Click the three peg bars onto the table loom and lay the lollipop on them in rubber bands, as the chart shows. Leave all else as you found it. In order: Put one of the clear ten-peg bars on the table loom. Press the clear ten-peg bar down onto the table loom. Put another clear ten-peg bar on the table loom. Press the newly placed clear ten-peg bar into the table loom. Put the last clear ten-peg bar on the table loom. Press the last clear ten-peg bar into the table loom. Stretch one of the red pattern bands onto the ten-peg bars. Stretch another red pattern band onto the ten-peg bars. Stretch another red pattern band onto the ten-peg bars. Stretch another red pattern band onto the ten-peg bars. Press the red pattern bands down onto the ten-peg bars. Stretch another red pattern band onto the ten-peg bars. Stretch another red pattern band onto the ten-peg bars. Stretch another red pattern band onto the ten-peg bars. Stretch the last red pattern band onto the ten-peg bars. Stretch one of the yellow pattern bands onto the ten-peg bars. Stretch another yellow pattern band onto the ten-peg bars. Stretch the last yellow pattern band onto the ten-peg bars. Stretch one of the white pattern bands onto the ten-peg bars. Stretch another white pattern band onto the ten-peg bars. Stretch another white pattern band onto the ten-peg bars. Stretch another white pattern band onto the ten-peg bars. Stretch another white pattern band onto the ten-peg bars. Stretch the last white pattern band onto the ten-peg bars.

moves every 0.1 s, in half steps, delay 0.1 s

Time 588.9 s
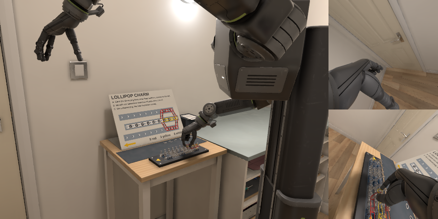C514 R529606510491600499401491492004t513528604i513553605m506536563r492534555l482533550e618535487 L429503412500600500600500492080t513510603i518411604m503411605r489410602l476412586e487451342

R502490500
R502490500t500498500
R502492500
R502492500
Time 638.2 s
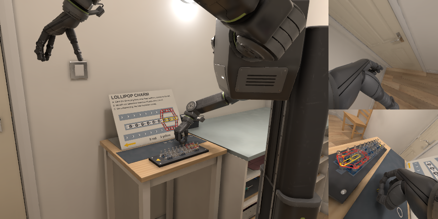C514 R525615538504600494415500447000t517535592i520543593m505536557r491534552l483533546e595537519 L429503412500600500600500492080t513510603i518411604m503411605r489410602l476412586e487451342

R502472498m500500497r500500498
R502472498r500501498l500500498
R500476498r500501498
R502484498m500501499l500501499
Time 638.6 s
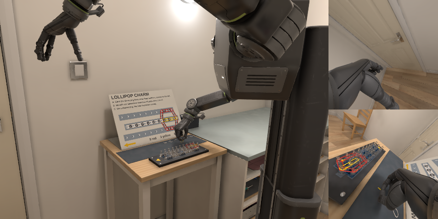C514 R525611538504600494415500447000t515535592i516544593m505536554r492534549l482533544e597534520 L429503412500600500600500492080t513510603i518411604m503411605r489410602l476412586e487451342

Rm500501499r500501498
hold
Rm500501499r500501499l500501499
hold
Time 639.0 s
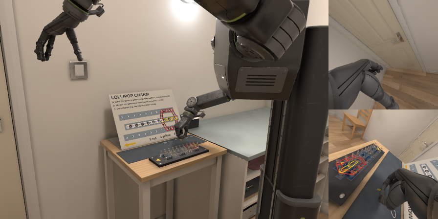C514 R525609538504600494415500447000t515535592i516544593m505537553r492536547l482534543e598533520 L429503412500600500600500492080t513510603i518411604m503411605r489410602l476412586e487451342

hold
hold
hold
hold
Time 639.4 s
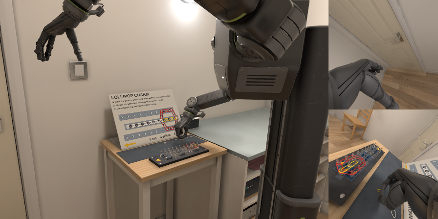C514 R525609538504600494415500447000t515535592i516544593m505538553r492536547l482535542e598533520 L429503412500600500600500492080t513510603i518411604m503411605r489410602l476412586e487451342

hold
hold
R502488492500498502500
R502476482502498502500
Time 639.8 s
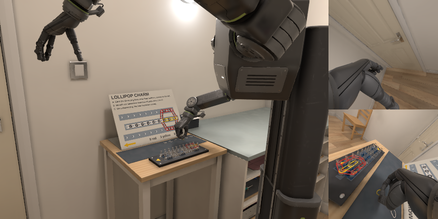C514 R525609538504600494415500447000t515535592i516544593m505538553r492536547l482535542e598533520 L429503412500600500600500492080t513510603i518411604m503411605r489410602l476412586e487451342

R503462468502498502500
R503456456502498502500
R505460446502498502500
R503472436504498504500
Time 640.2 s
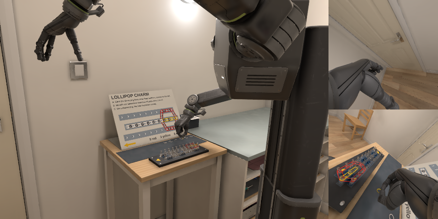C514 R525604534503600495416500446000t515535592i516544593m505538553r492536547l482535542e602531519 L429503412500600500600500492080t513510603i518411604m503411605r489410602l476412586e487451342

R505486422504496504500
R505494410504496504500
R507498410504496504500
R505500418
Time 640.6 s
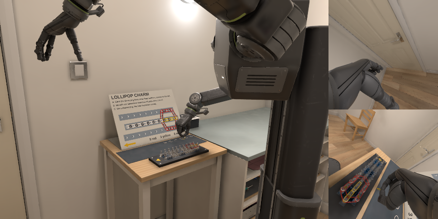C514 R526601522501600498417500444000t515535592i516544593m505538553r492536547l482535542e607529515 L429503412500600500600500492080t513510603i518411604m503411605r489410602l476412586e487451342

R505506436502498502500
R505514454502498502500
R506522474
R504526488
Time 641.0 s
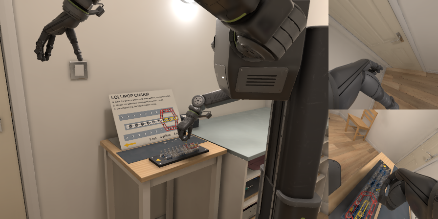C514 R526602511500600500418500443000t515535592i516544593m505538553r492536547l482535542e610530511 L429503412500600500600500492080t513510603i518411604m503411605r489410602l476412586e487451342

R506520498
R508510502
R510502504
R510500504
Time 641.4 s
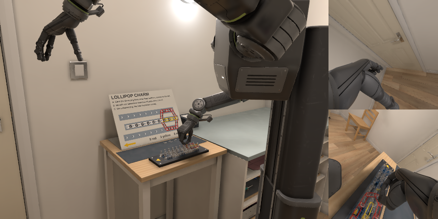C514 R527605510500600500418500443000t515535592i516544593m505538553r492536547l482535542e610531510 L429503412500600500600500492080t513510603i518411604m503411605r489410602l476412586e487451342

R508500508
R504500510
R502502510
R502502506
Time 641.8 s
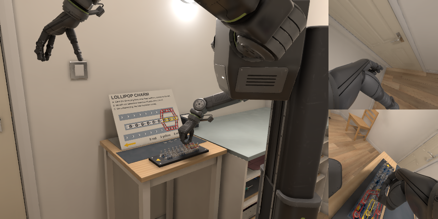C514 R528606511500600500418500443000t515535592i516544593m505538553r492536547l482535542e610530510 L429503412500600500600500492080t513510603i518411604m503411605r489410602l476412586e487451342

R508502498
R512500490
R514502488
R512502490
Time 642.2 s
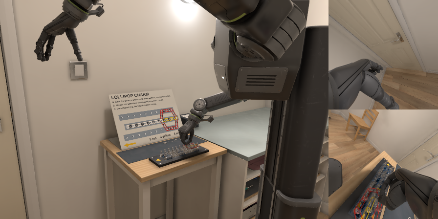C514 R529606511500600500418500443000t515535592i516544593m505538553r492536547l482535542e611530510 L429503412500600500600500492080t513510603i518411604m503411605r489410602l476412586e487451342

R508504498
R506504504
R506502508
R508500508
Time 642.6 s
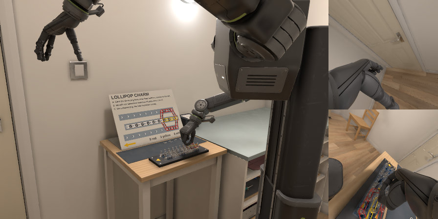C514 R530607510500600500418500443000t515535592i516544593m505538553r492536547l482535542e611530509 L429503412500600500600500492080t513510603i518411604m503411605r489410602l476412586e487451342

R512498508
R516498506
R520498506
R524500508
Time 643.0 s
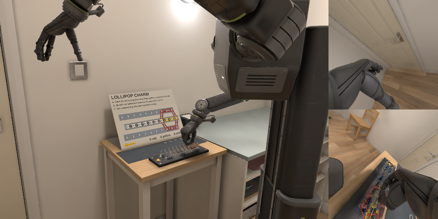C514 R531607512500600500418500443000t515535592i516544593m505538553r492536547l482535542e612529509 L429503412500600500600500492080t513510603i518411604m503411605r489410602l476412586e487451342

R526502508
R526502506e512500482
R522502506e512506476
R516502504e508512476
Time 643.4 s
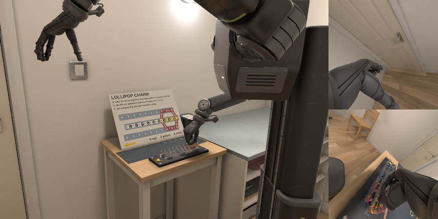C514 R535607513500600500418500443000t515535592i516544593m505538553r492536547l482535542e614528508 L429503412500600500600500492080t513510603i518411604m503411605r489410602l476412586e487451342

R508500506e502510486
R500500508
R496500510
R494500512500502500500
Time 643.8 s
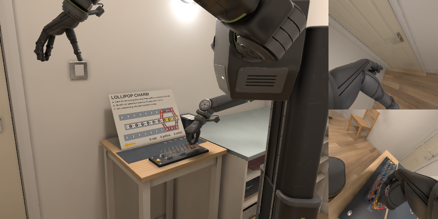C514 R536607514500600500418500443000t515536592i516544593m505538553r492536547l482535542e615530505 L429503412500600500600500492080t513510603i518411604m503411605r489410602l476412586e487451342

R494500514500508500500
R492498514500516500500
R494496514500524500500
R494494510500532500500
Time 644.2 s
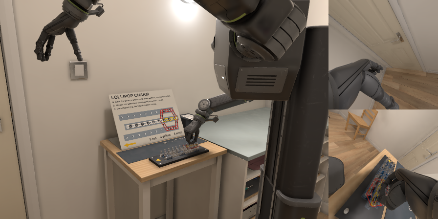C514 R535607516500600500416500446000t515536592i516544593m505538553r492536547l482535542e614530505 L429503412500600500600500492080t513510603i518411604m503411605r489410602l476412586e487451342

R498496504500534500500
R500500496502536500500
R502502492502532502500
R502502492500528502500t501506496i501493496
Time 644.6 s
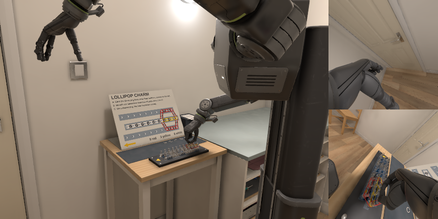C514 R534607518500600500407500462000t515536592i516544593m505538553r492536547l482535542e615531501 L429503412500600500600500492080t513510603i518411604m503411605r489410602l476412586e487451342

R502502494500518502500t501505497i501494497m500499501r500500501l500500501
R502504496t500504497i500495497m500499502r500499502l501499502
Rm500499503
R502502498m500500503r500499502l501499502
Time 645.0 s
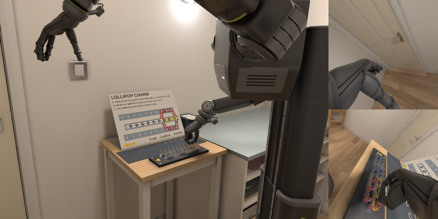C514 R534607517499600500403499474000t515535592i517544593m505538553r492536547l481535543e617533496 L429503412500600500600500492080t513510603i518411604m503411605r489410602l476412586e487451342

Rr500500502
Rt501505497
Rm500500501l500500501
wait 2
Ri501494497
Rt501506497i501494496m500500499r500500499l500500499
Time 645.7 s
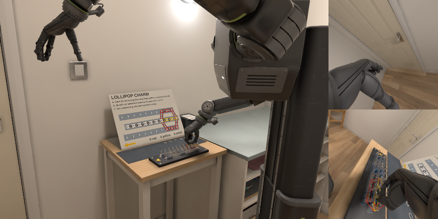C514 R534608516499600500403499474000t514535591i516544593m505537557r492535551l482534546e617533496 L429503412500600500600500492080t513510603i518411604m503411605r489410602l476412586e487451342

Ri501493496
Rt501507496m500500498r500500498l500501498
Ri502492495m500500498r500500498
hold
Rm500501498r500501498l500501499
Rl500500499
R500500496500504500500t501503497i501497497m500500502r500500501l500500501
R498500494500510500500t501496499i500504499m500498504r500498505l501498504
R496500488500518500500t500491500i499508499m500499505r500498507l501498506
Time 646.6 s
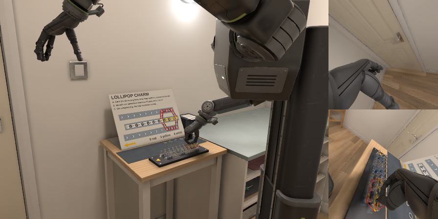C514 R534608516500600500403500475000t514535591i516544592m506537554r492536548l481535544e617533495 L429503412500600500600500492080t513510603i518411604m503411605r489410602l476412586e487451342

R494498486500524500500t500491500i498509500m500500505
R496498484500526500500i499508501m500500503r500500504
R500498484500524500500i499506501l500500502
R502496486500520500500t500498500m500500502
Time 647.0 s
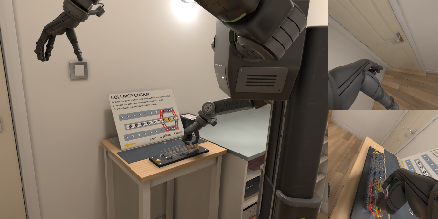C514 R533608514500600500401500488005t514527590i515553591m506537560r492534555l482533549e617535490 L429503412500600500600500492080t513510603i518411604m503411605r489410602l476412586e487451342

R506496488500516500500t500499500i499500500m500500503
R508496488t500501500i500498500
R510496490t500501500
R508494492500494500500i500498500
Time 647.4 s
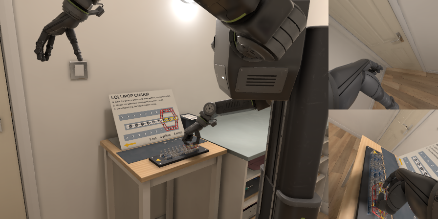C514 R534607512500600500400500497007t514526590i515554592m506536562r492534556l482533550e618536484 L429503412500600500600500492080t513510603i518411604m503411605r489410602l476412586e487451342

R506492494500488500500
R502484496500488500500
R500478500500488500500
R500474502500484500500
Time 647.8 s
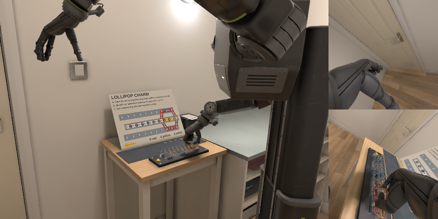C514 R535606511500600500400500492005t514527590i515553592m506536563r492534556l482533550e619535485 L429503412500600500600500492080t513510603i518411604m503411605r489410602l476412586e487451342

R500474502500480500500e500490522
R500478502500478500500e498496516
R498482502500480502500e494504508
R500486502500484502500e494506504
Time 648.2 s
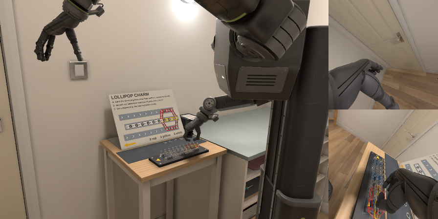C514 R534602512500600500402500481005t514527590i515553592m506536563r492534556l482533550e619533489 L429503412500600500600500492080t513510603i518411604m503411605r489410602l476412586e487451342

R500492500500490500500e496508498
R502494500500494500500e496506496
hold
hold
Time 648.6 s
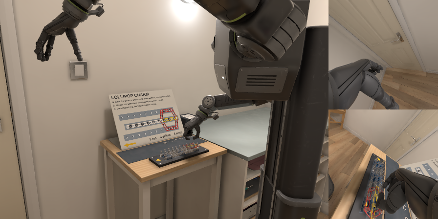C514 R534600512500600500403500475005t514527590i515553592m506536563r492534556l482533550e619534489 L429503412500600500600500492080t513510603i518411604m503411605r489410602l476412586e487451342

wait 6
Rt501500500i500501500
Rt512506502i499508504m499500505r500500501
Rt530519499i498532507m498512530r499501517l500499506
Rt538534489i503554499m496551542r496526542l496508526
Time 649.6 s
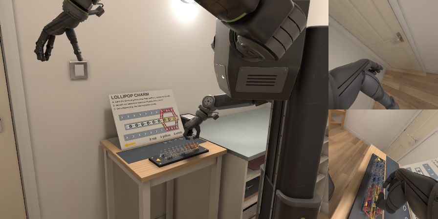C514 R534600512500600500403500474005t517527591i515554593m505536563r492534556l482533550e618534489 L429503412500600500600500492080t513510603i518411604m503411605r489410602l476412586e487451342

Rt530544477i505556487m499587520r494570537l489539536
Rt507546471i507538483m500578498r494585510l483565519
Ri507516488r497566486l486562498
Rt490516489m501512492r499529482l492533489
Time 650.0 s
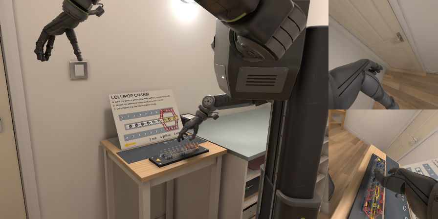C514 R534600512500600500403500474030t559570573i518615587m503612599r486592600l471564588e618534489 L429503412500600500600500492080t513510603i518411604m503411605r489410602l476412586e487451342

Rt493502501i503497503m500494505r500506495l499510493
Rt495493509i502488510m500451516r501474515l501492505
Rt491487514i502483514m501416493r504429511l508459511
Rt483483514i502481513m501421459r506414476l515435490
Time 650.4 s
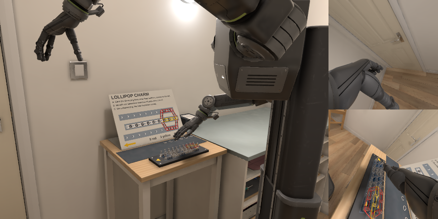C514 R534600512500600500403500474016t547584565i523615587m504611599r485616588l465598577e618534489 L429503412500600500600500492080t513510603i518411604m503411605r489410602l476412586e487451342

Rt484487510i501487508m503455451r505438453l514443466
Rt488492503r503476457l512471461
Rt494498500i500494503
Rt498498499m500500495r500500494
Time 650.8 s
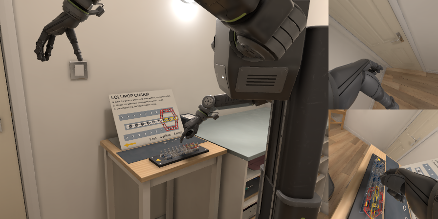C514 R534600512500600500403500474000t531569579i525597599m505533562r491531562l480532562e618534489 L429503412500600500600500492080t513510603i518411604m503411605r489410602l476412586e487451342

R502500500t500498501m500501496r500501496l500501496
R504500504500496498500t500498501
R508498508502488496500t500498500r500500498
R514498518504478492500r500500499e494498526
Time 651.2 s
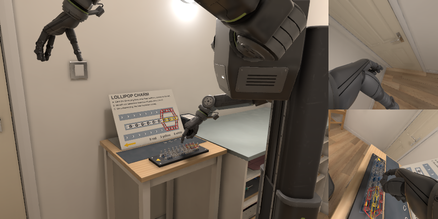C514 R534600512500600500403500474000t528566579i525592602m505534554r492531550l482531547e618534489 L429503412500600500600500492080t513510603i518411604m503411605r489410602l476412586e487451342

R520496526506468490500e488502528
R525496532506464486500e484508526
R525496532506462486500e484508526
R522498528506468488500e486502530
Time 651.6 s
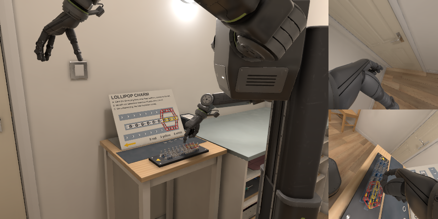C514 R537600516505600503409506460000t528565579i525592602m505534554r492531549l482532546e617534493 L429503412500600500600500492080t513510603i518411604m503411605r489410602l476412586e487451342

R518500522504474490500e490496530
R514506514504482492500
R510514508
R504520502502494498500
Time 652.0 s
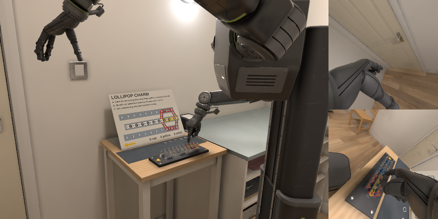C514 R540600521511599507417513445000t528565579i525592602m505534554r492531549l482532546e615534498 L429503412500600500600500492080t513510603i518411604m503411605r489410602l476412586e487451342

R502522500
R500520502
R500516506
R500510512
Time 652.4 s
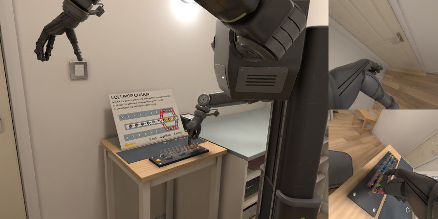C514 R540604521511599508419514443000t528565579i525592602m505534554r492531549l482532546e614535499 L429503412500600500600500492080t513510603i518411604m503411605r489410602l476412586e487451342

R502506516
R506504518
R512502516i499499500
R518502512
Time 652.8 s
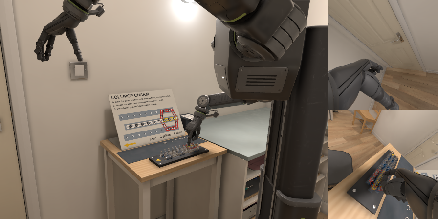C514 R540606524511599508419514443000t528565579i525594601m505534554r492531549l482532546e613535500 L429503412500600500600500492080t513510603i518411604m503411605r489410602l476412586e487451342

R522502508i498497501
R520504502i499497502
Ri500496502
R502502498i501495502
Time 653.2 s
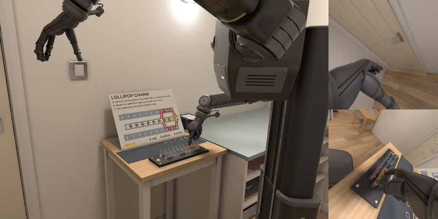C514 R543606525511599508419514444000t528565579i523597600m505534554r492531549l482532546e614534500 L429503412500600500600500492080t513510603i518411604m503411605r489410602l476412586e487451342

R492502498i501492503
R486500494i502493503
R484500488i501493502
R486498484i501495502
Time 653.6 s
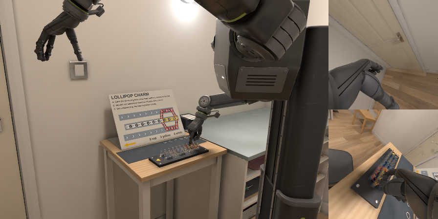C514 R542606525511599508419514444000t528565579i523592602m505534554r492531549l482532546e613535500 L429503412500600500600500492080t513510603i518411604m503411605r489410602l476412586e487451342

R490498480
R498496480i501500500
R504492480i502501499
R506478484i503502499
